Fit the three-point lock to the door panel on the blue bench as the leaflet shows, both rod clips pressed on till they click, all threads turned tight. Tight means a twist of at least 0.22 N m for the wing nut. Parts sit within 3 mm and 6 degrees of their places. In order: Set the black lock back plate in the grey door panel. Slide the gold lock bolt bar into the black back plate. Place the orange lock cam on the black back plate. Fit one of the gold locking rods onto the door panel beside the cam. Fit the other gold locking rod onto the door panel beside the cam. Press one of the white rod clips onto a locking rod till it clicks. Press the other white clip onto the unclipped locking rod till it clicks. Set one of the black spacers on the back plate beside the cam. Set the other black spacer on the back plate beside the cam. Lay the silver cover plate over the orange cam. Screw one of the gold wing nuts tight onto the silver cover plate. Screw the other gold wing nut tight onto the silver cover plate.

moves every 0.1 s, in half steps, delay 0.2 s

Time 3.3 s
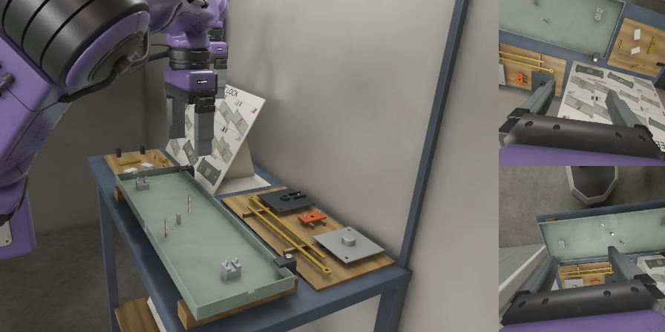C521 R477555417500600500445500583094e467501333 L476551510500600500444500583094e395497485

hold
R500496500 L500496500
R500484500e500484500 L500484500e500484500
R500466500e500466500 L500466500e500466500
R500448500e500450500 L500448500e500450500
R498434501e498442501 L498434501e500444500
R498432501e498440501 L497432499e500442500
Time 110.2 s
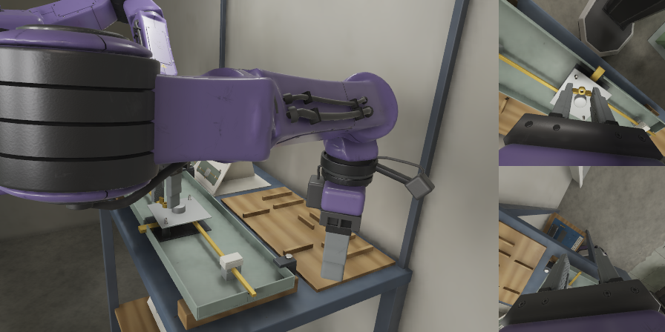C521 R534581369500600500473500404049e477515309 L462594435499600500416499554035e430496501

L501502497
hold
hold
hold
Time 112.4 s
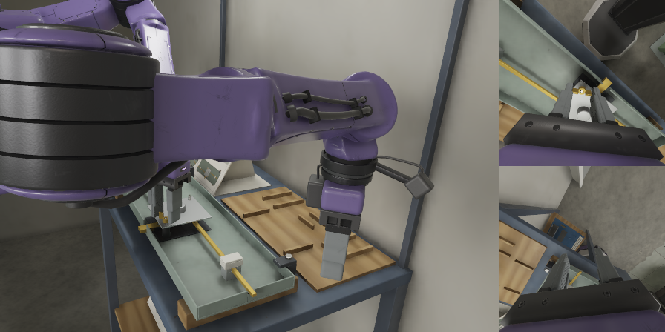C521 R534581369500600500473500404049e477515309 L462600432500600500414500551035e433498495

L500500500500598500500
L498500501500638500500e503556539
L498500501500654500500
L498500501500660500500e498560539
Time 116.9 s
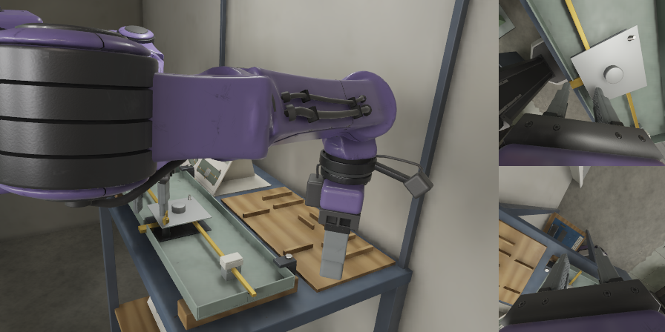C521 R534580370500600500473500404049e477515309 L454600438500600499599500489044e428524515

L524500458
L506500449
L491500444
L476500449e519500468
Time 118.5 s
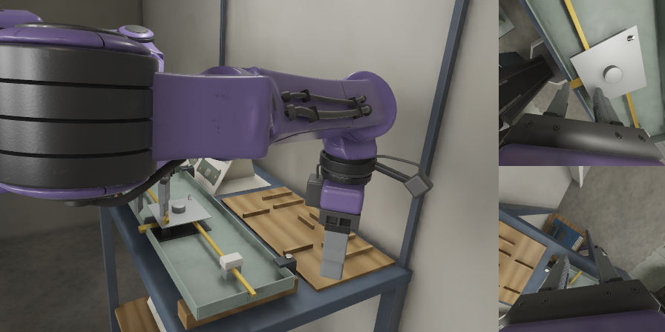C521 R534580370500600500473500404049e477515309 L454600438500600499599500489045e428524515

L523500456
L508500449
L491500442e524504460
L478500448e519502468
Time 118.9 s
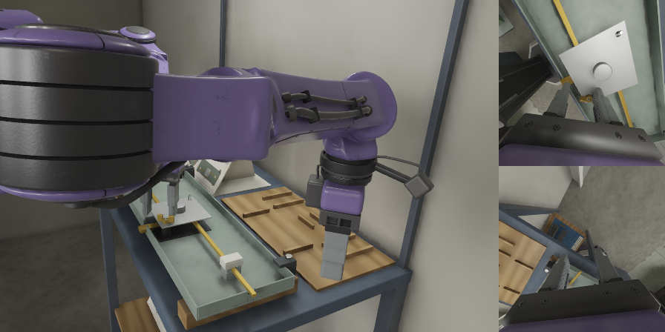C521 R534581369500600500474500404049e477515309 L459600435500600500599500489045e430524511

L468500462e509504484
L464500487
L463500510
L468500530
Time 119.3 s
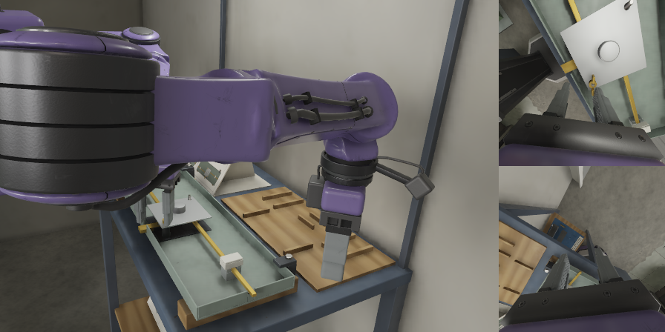C521 R534581369500600500473500404049e477515309 L457600427500600500599500489045e434524506

L475500544
L491500554e473500545
L507502557e471502544
L516502558e476502536
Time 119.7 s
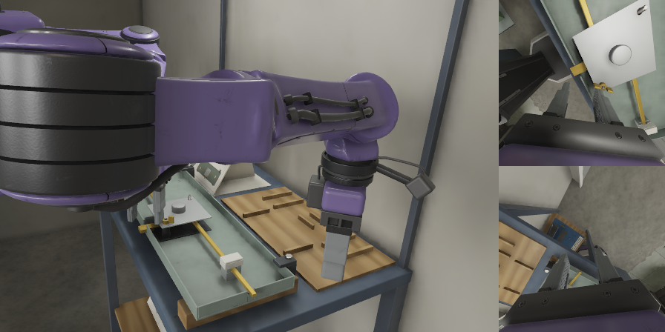C521 R534581369500600500473500404049e477515309 L452600430500600499599500489045e432523509

L528500543e487500519
L533500516e500502500
L537500490e511506483
L533500468
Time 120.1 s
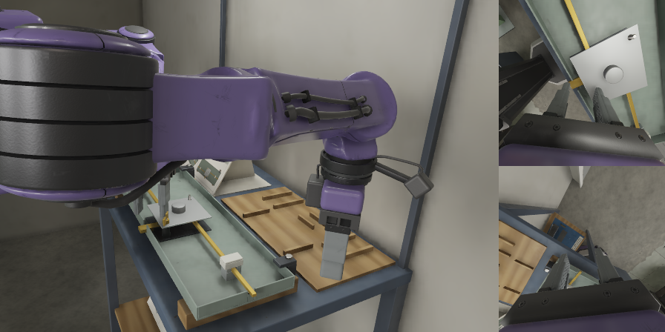C521 R534580370500600500473500404049e477515309 L454601438500600499599500489045e428524515

L526500459
L524496464
L523494473
L518492483
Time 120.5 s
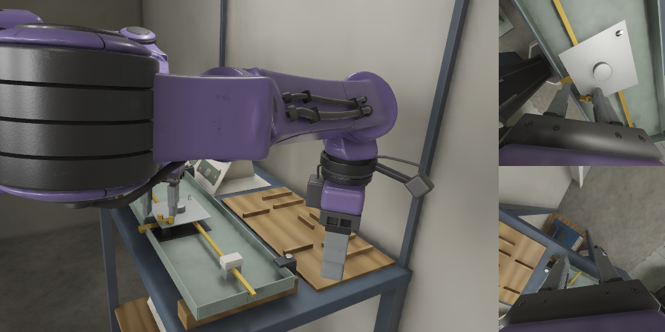C521 R534581369500600500474500404049e477515309 L459601435500600500599500489045e430524511

hold
hold
hold
L501500502
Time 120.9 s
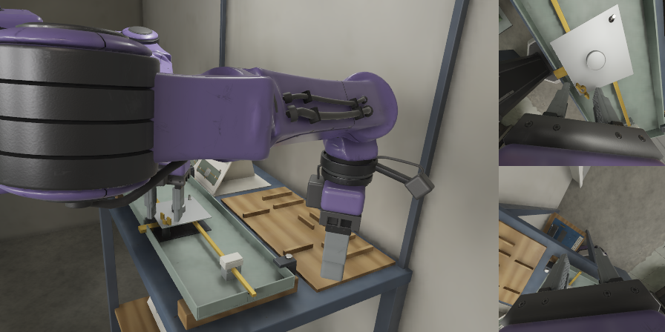C521 R534581369500600500473500404049e477515309 L462600432500600500599500489045e433524508

hold
hold
hold
L500500500500500500460
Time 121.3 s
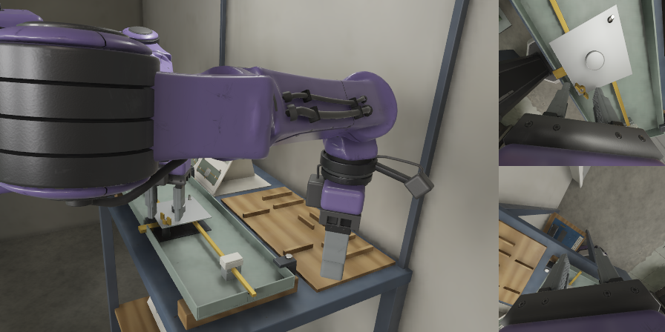C521 R534581369500600500473500404049e477515309 L462600432500600499599500489045e433524508

L500500500500500500460
L500500500500500500464
hold
hold
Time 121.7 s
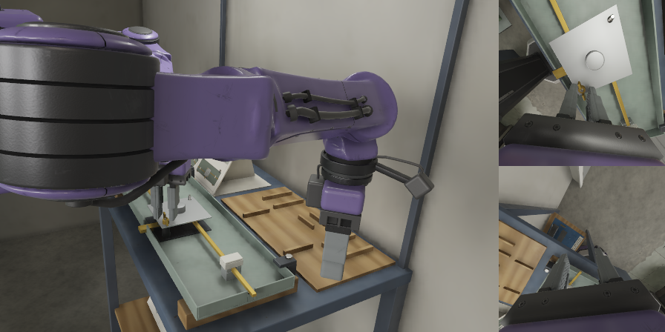C521 R534581369500600500473500404049e477515309 L462600432500600500599500489005e433524508

hold
L500500500500506500500
L500500500500542500500e499514503
L500500500500584500500e496530506
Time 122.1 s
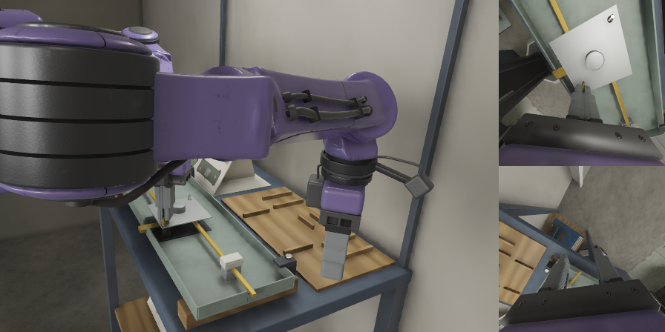C521 R534581369500600500473500404049e477515309 L462600432500600499599500489003e433524508

L500500500500618500500
L500500500499634498500e493544504
L500500500499640498500
L500500500499644498500e491544505
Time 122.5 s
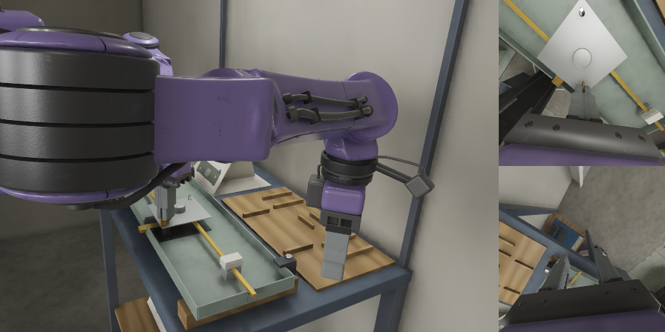C521 R534581369500600500473500404049e477515309 L462600432500600500590500456003e432527508

L500500500499644498500e492540503
L500500500499644498500e492544501
L500500500499644498500
L500500500499644498500e490540501
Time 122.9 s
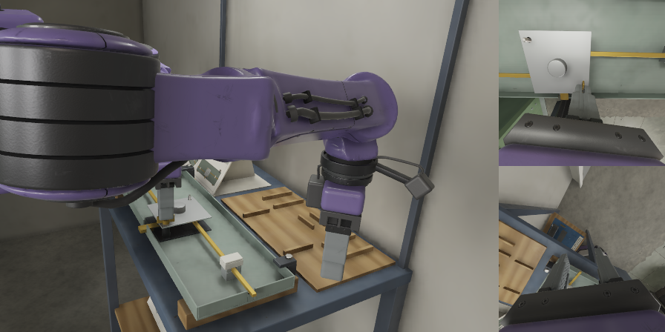C521 R534581369500600500473500404049e477515309 L462600432500600500525500403003e431533509

L500500500499644498500e489542499
L501500502499640498500
L501500502499624498500e489536499
L501500502499600498500
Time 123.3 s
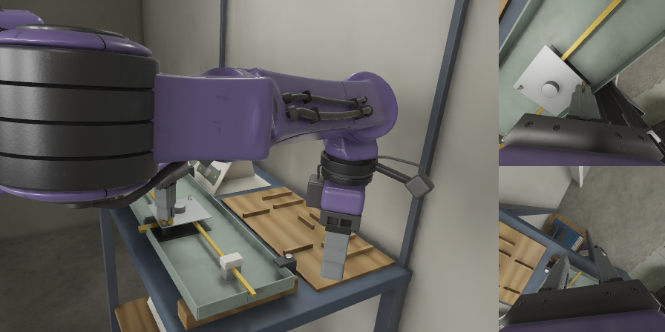C521 R534581369500600500473500404049e477515309 L462600432500600500450500414003e430540509

L501500502499566498500
hold
hold
hold
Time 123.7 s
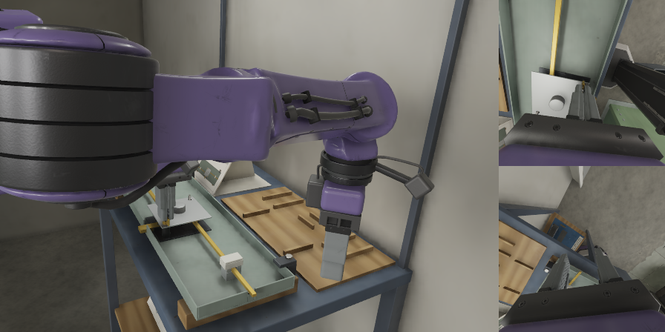C521 R534581369500600500473500404049e477515309 L462600432500600500414500449003e429544509

hold
hold
L501500502500504500517
hold
hold
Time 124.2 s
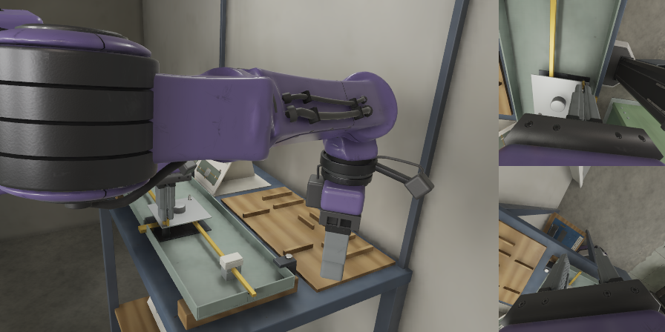C521 R534581369500600500473500404049e477515309 L462600432500600500412500452003e429544509

hold
L497496499
L497482499
L499468503
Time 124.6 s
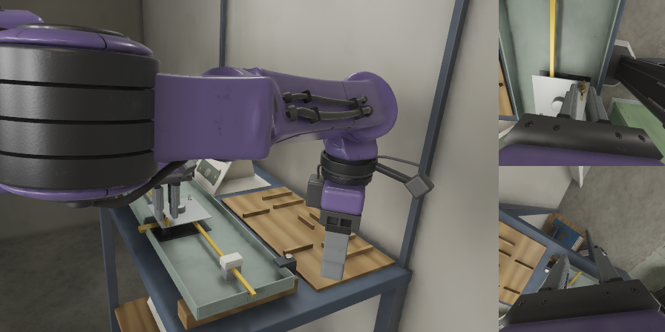C521 R534581369500600500473500404049e477515309 L462600432500600500412500453020e429544509

L499464509500496500500e499480511
L496466520500488500500
L489478548500474500500
L483488580500458500507e454484569
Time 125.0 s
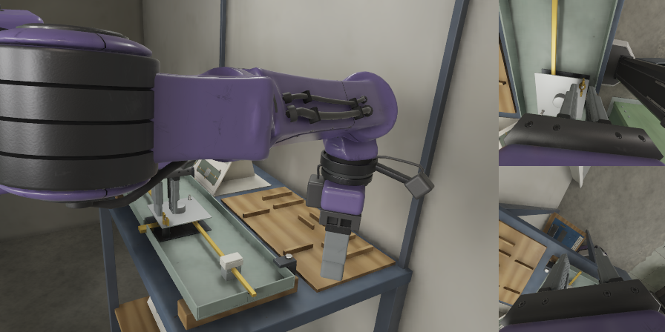C521 R534581369500600500473500404049e477515309 L462596432500600500412500453020e429542509

L476496616500440500500e428484592
L471498639500428500508e405484604
L468500653500420500500e386480606
L465500658500418500509e375478598
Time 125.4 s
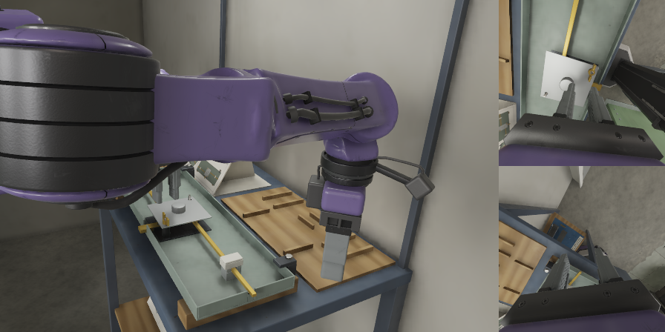C521 R534581369500600500473500404049e477515309 L460593442500600500422500437027e423539518

L464500660501416502500e368478585
L464500660501416502500
L464500662501416502500
L464502662501416502500
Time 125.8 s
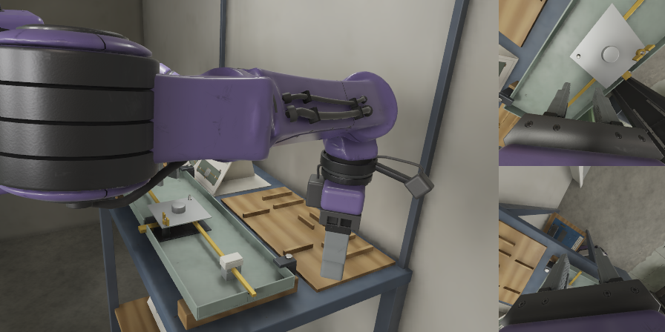C521 R534581369500600500473500404049e477515309 L455593467501600499456500410044e404536534

L464502662500416500500e365482531
L464500660500416500503
L466500662503416501500
L466500662503416501500
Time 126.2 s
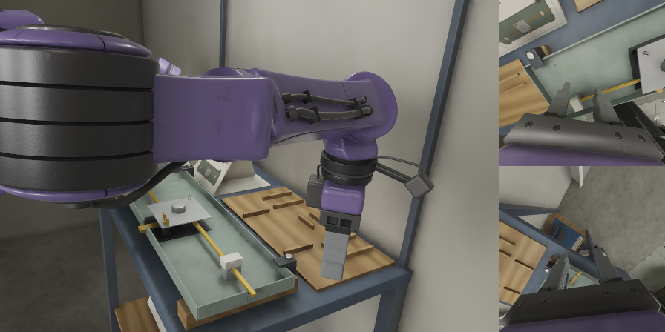C521 R534581369500600500473500404049e477515309 L450594492500600499501499400044e382532542

L466500662501416502500
L466502660500418500500
L464512660500418500500e434492493
L466524660502418499500e449500492
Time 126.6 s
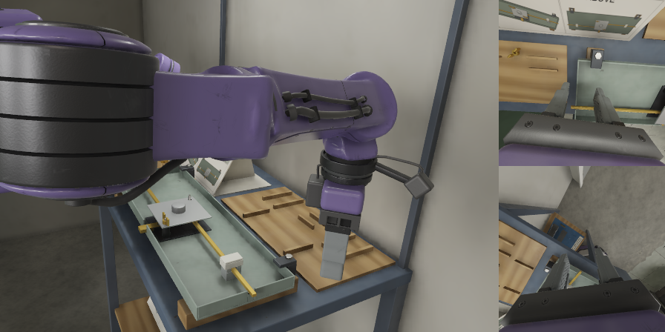C521 R534581369500600500473500404049e477515309 L444594517500600500545499411047e365529544

L466542653503420501500e468508494
L470556641503426501500
L475556612500440500500
L481544580500458500500
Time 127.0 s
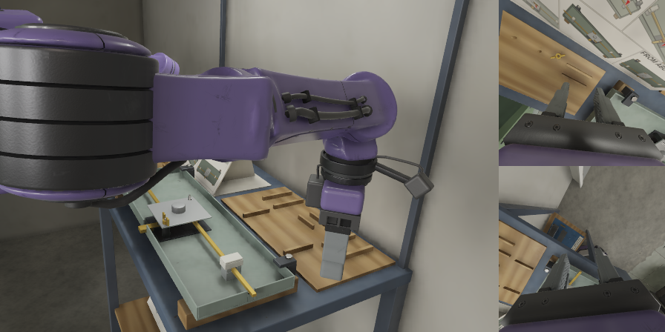C521 R534581369500600500473500404049e477515309 L439597542500600499579499439047e356528543

L489526548502476499500
hold
hold
hold
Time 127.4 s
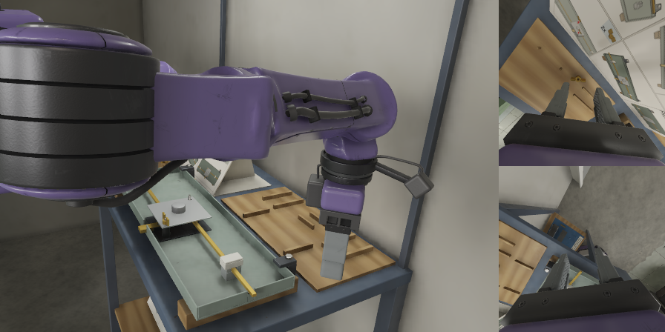C521 R534581370500600500473500404049e477515309 L436604557500600499593499463047e355529542

hold
L500500500500500500500
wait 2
L497512499
L495524498
L492546494
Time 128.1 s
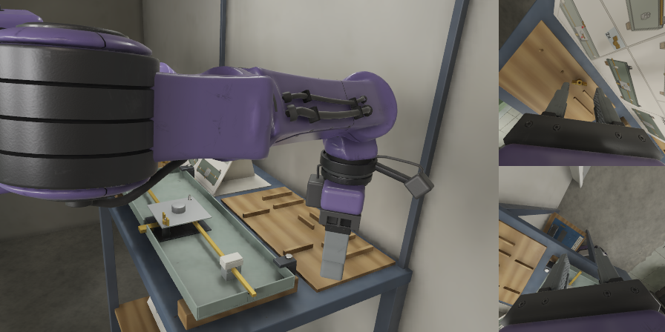C521 R534581369500600500473500404049e477515309 L435605558500600500594500465047e355529542

L492560494
L492562496
L495552498
L498532501
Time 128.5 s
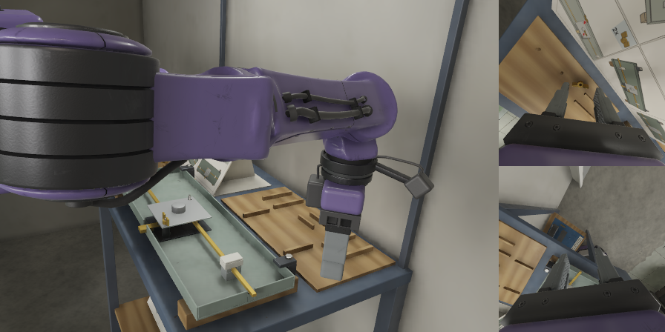C521 R534581369500600500473500404049e477515309 L434610558500600500594500465047e356530542

hold
hold
L499500498500500500460
L499500498501500502460
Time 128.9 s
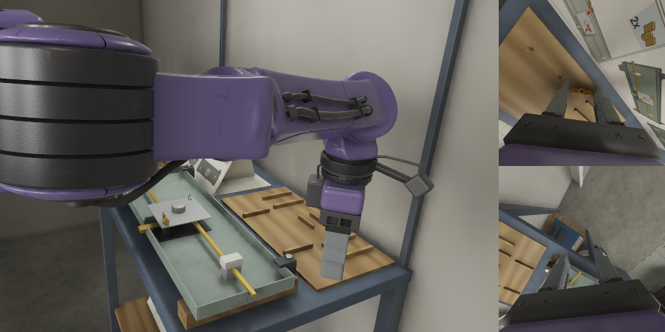C521 R534581369500600500473500404049e477515309 L434617557500600500594500465047e357532542

L500500500501500502462
L500500500
L500496500
L500482500
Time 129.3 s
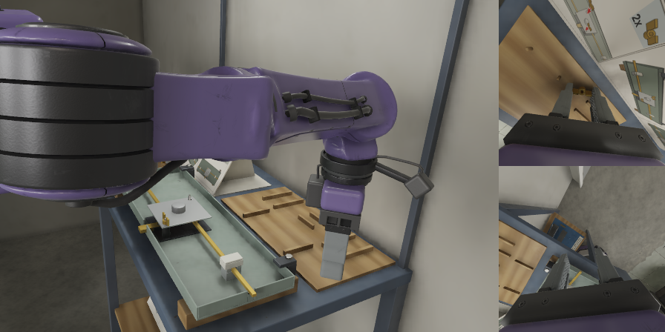C521 R534581369500600500473500404049e477515309 L434617557500600500594500465035e357532542

L500462500499498498500
L502430493499492498500
L507406483500484500500
L516410459500462500500
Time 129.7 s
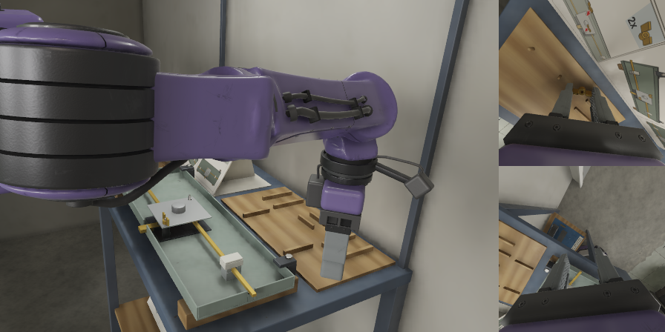C521 R534581369500600500473500404049e477515309 L434615557500600500594500465035e356531542

L525430432499440503500
L535458406499416503500e520500504
L543478384498398501500
L547488372500386500500
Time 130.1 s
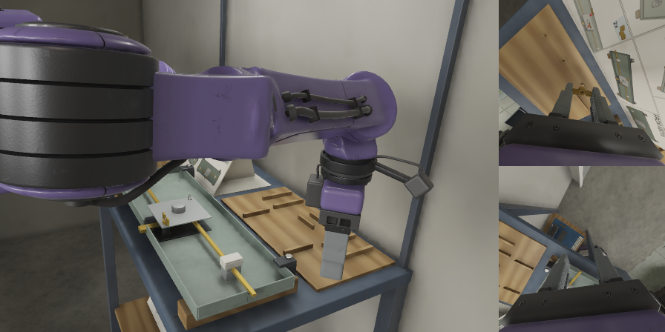C521 R534581369500600500473500404049e477515309 L436602552500600500598500481035e354528542

L550492367500382500500
L549494365500380500500
L549494365500378500500e584502503
L549494365500378500500e589504499
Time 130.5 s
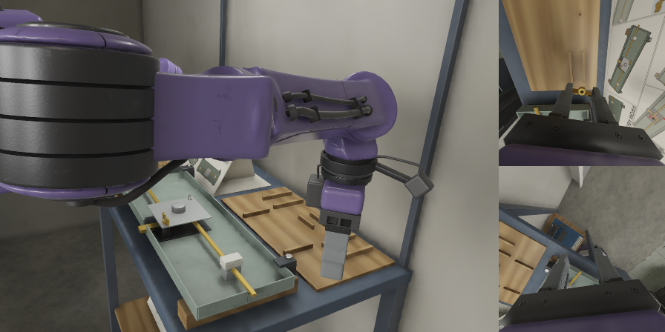C521 R534581369500600500473500404049e477515309 L443599533500600500593500538035e361528543

L549494365498378501500
L551492364498378501500
R500500500 L549494365500378500500e612492481
L549494365500378500500
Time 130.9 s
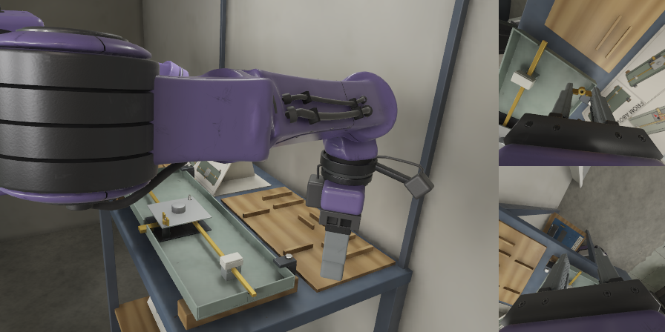C521 R534581369500600500473500404049e477515309 L451598512500600500551500586035e375529544

L549494365499380498500
L549494365499380498500e619480453
L550494367499380498500e619478445
L547494372500384500500e611478437
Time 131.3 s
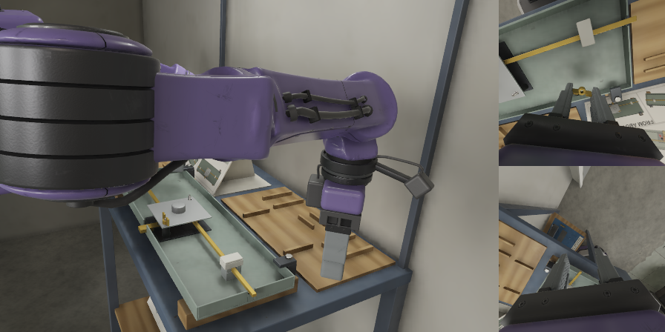C521 R534581369500600500473500404049e477515309 L459597491499600500487500599035e393526540

L542496382500392500500
L533498406499412498500
L525498432499436498500
L514500461497462499500
